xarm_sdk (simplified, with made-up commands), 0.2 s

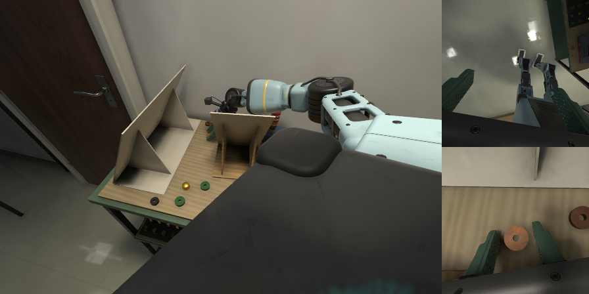R 567 -452 28, 38 38 -85, 72 -69 1, 47. L 260 239 388, 0 0 -100, 0 -100 0, 110. Base. Head -46 46. Camera 115 -58 556, 49 -50 -71, -72 -70 0
right.set_servo_cartesian([566.9, -452.1, 28.3, 179.2, -32.3, 46.8])
right.set_gripper_position(361)
left.set_servo_cartesian([260.1, 239.4, 388.4, -180.0, 0.0, 0.0])
left.set_gripper_position(850)
base.move(0.0, 0.0, 0.0)
head.move(-45.8, 45.6)

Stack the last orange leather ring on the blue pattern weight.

right.set_servo_cartesian([566.6, -452.8, 28.2, 179.2, -32.2, 46.7])
right.set_gripper_position(214)
left.set_servo_cartesian([260.0, 239.8, 388.4, -180.0, 0.0, 0.0])
base.move(-0.1, 0.1, 0.0)
